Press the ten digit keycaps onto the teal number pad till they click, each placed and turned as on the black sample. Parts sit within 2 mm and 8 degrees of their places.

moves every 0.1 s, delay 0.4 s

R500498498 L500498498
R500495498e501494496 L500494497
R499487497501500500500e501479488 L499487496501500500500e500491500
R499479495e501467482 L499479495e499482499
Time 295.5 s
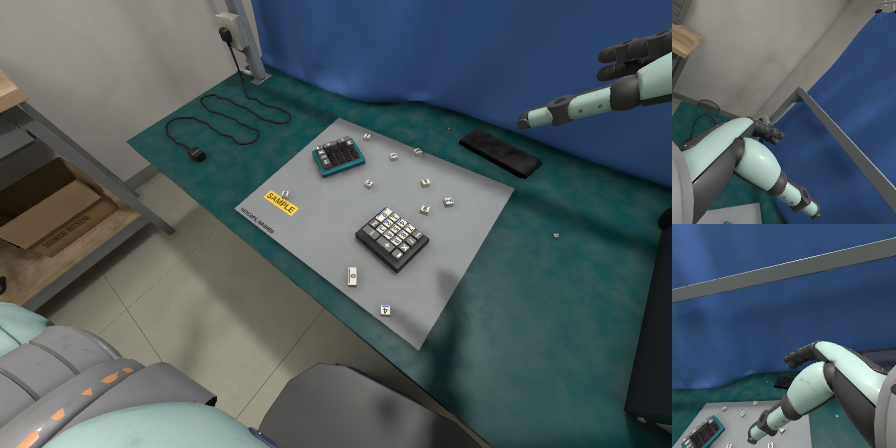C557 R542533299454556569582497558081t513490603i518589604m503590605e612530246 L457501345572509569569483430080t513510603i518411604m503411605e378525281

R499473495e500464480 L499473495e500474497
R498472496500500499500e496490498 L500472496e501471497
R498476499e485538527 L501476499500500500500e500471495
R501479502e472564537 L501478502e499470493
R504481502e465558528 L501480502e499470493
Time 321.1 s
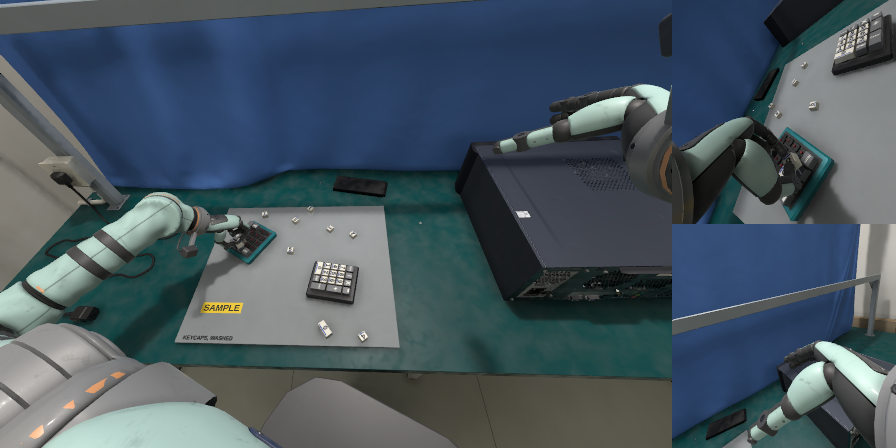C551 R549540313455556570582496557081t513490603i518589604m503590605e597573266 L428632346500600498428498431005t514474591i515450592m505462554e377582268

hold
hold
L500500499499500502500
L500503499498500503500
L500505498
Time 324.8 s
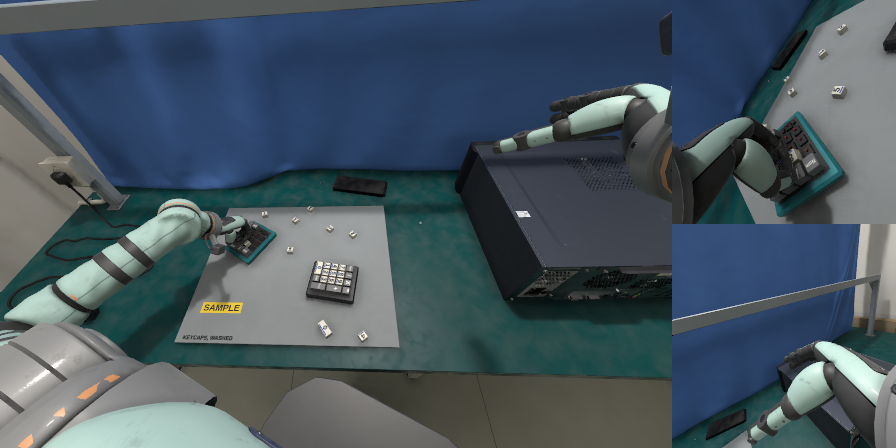C551 R549540313455556570582496557081t513490603i518589604m503590605e597573266 L428638351498600496456495410000t514467591i516457591m505463562e379588270

L500493498
L501479497m500500497
L501479498i500503499
Lm500500497
hold
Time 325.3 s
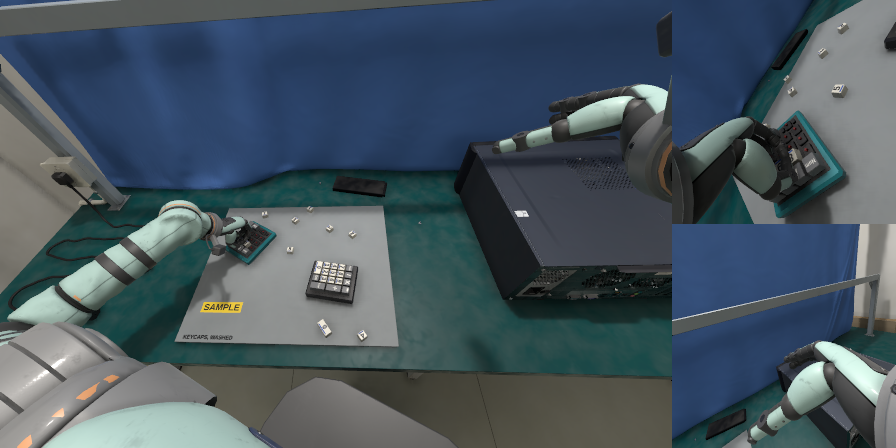C550 R549540314455556570582497557081t513490603i518589604m503590605e596573266 L427639351498600496457495410000t515467589i517458590m505463558e379588270

L501498499m500499499
hold
L504498501t500501500i500498500m500500502
L511498502500501500500t499508502i498489501m500500505
L525498505501504500500t499513500i498483501m500501507e510510516
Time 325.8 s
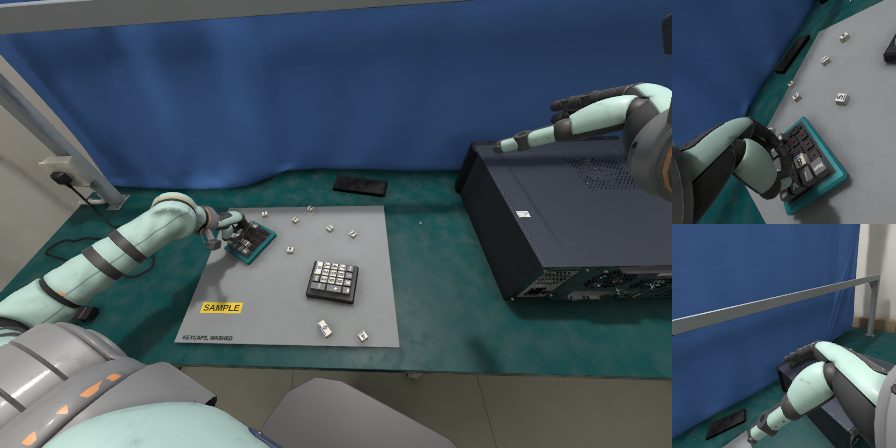C551 R549539313455556570582496557081t513490603i518589604m503590605e597572266 L428633350498600496457495410000t515467590i517458591m505463554e378584270

L538498509501506500500t499513500m500501506e517515524
L548498512501507499500i499491500
L554498513501507499500t500504500
L556498513501508499500
L557498514502508498500
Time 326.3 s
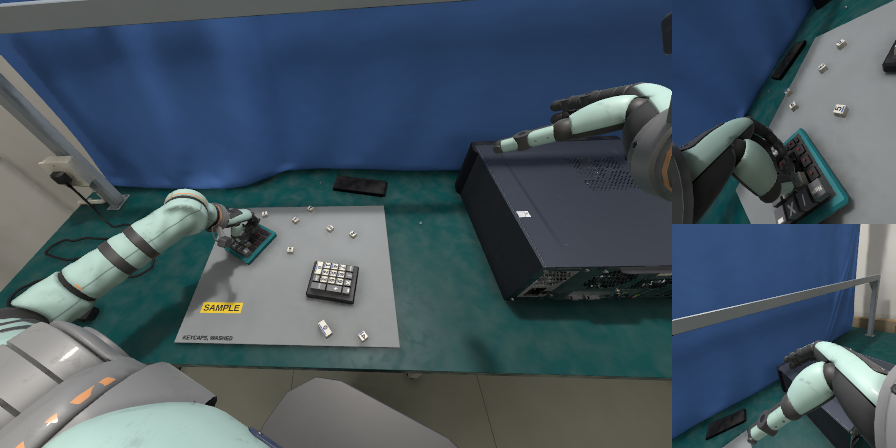C551 R549539313455556570582496557081t513490603i518589604m503590605e597572266 L436633353497600496453495412007t514475591i515446592m505463560e380586274

L557498514502508498500
L555498513501508499500e542516529
L548499511501507499500
L538501508501505499500
L522506504501503499500
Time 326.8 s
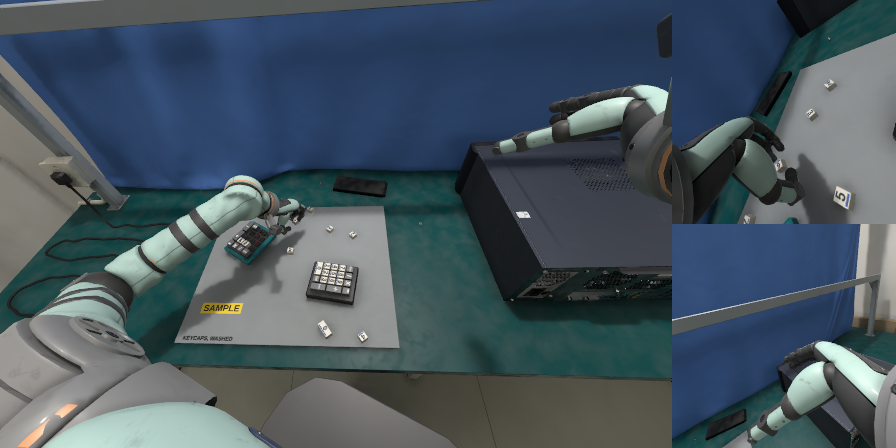C551 R549540313455556570582496557081t513490603i518589604m503590605e597573265 L462634360498600498442498419016t514481590i514440592m505464562e395595292

L510510501501502499500
L503506499
L500501499
hold
hold
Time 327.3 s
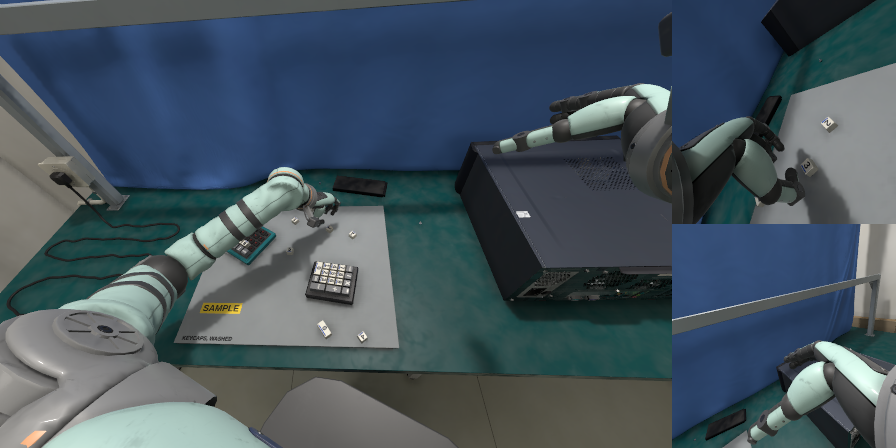C551 R549540313455556570582496557081t513490603i518589604m503590605e597572265 L485636366499600500433499426016t514481590i514440592m505464562e412600303

L500508498t501497500i500503500
L499517498500499499500t500498499i500502499
L499516498t500496499i500504499m500500498
L500511498t499500500i500501500m500499500
L500505499t500499500i500502500
L500501499t500500501i500500501m500500501
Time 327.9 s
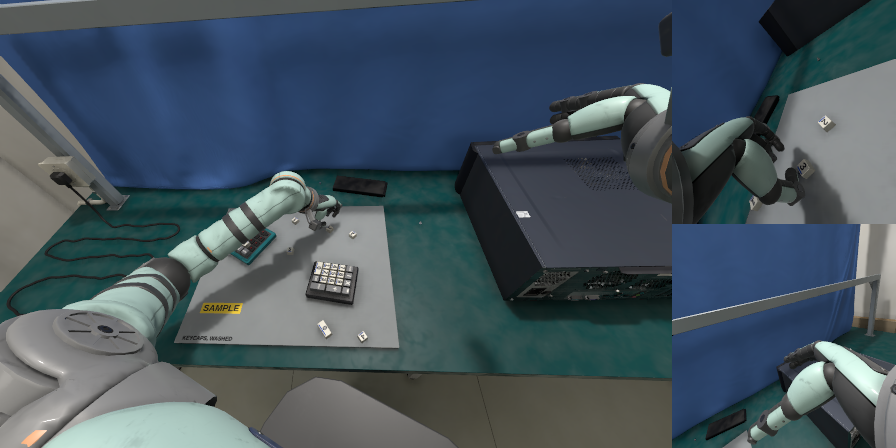C551 R549540313455556570582496557081t513490603i518589604m503590605e597572265 L486638366500600500433500426016t514481590i514440592m505464562e413602302

Li500501500
Lt501497499i501504499m500500498
Lt500498500i500503500m500500501
Lt501496500i501505500m500500501
Lt500497501i500504501
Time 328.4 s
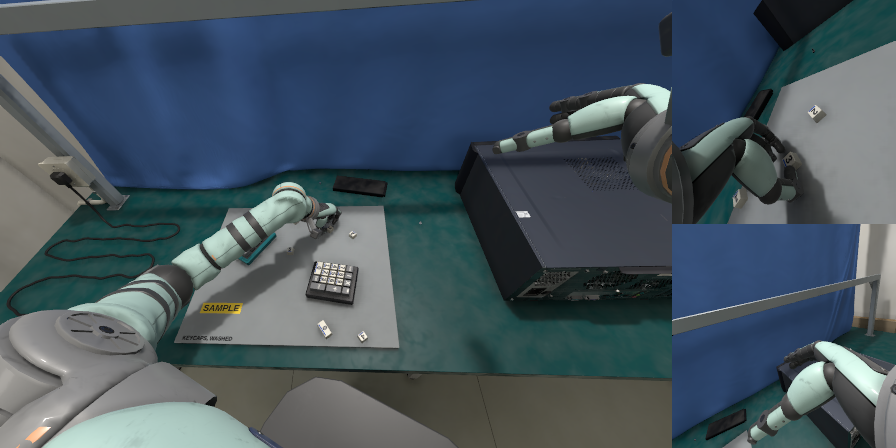C551 R549540313455556570582496557081t513490603i518589604m503590605e597572265 L485645366500600500433500426011t514478590i514444591m505463562e414604300

Lt500497500i500505500
Lt500497500i500504500
Lt500501499i500501499
Lt501498498i501503498m500500498
Lm500500497
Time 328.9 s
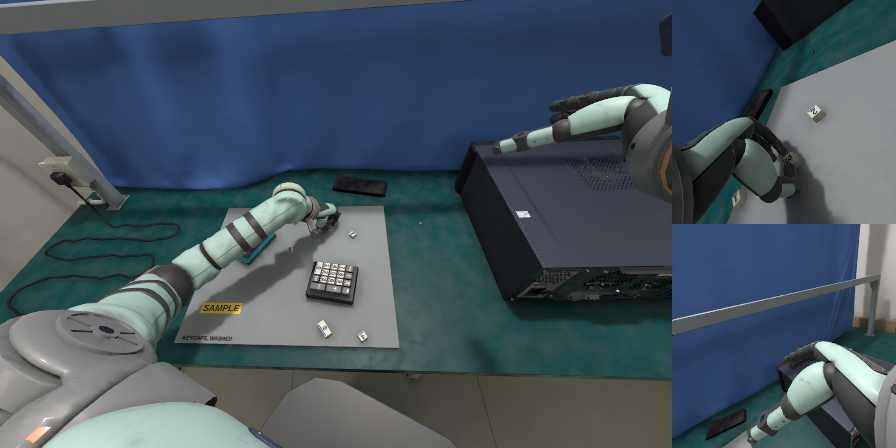C551 R549540313455556570582496557081t513490603i518589604m503590605e597572265 L485645366501600500433500426006t514475591i515449592m505464562e414604300

Lt501496498i501504498
L500498499t500496499m500500497
L500496499i500504499m500500497
L501489499
L500481499
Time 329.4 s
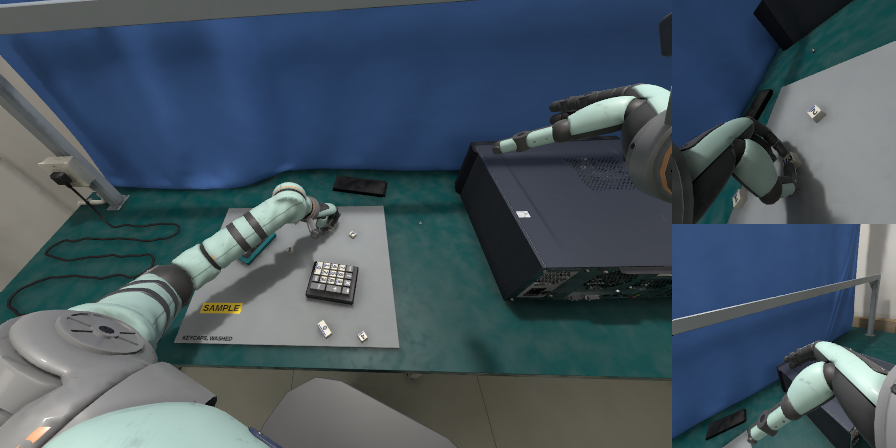C551 R549540313455556570582496557081t513490603i518589604m503590605e597572265 L485645366501600500433500426005t515475590i516450591m505464560e414604300

L493472498501505501500m500500497
L484467497500511501500
L468477496499522500500e473477501
L453489494499534500500e468477494
L442495494500541500500e472479493
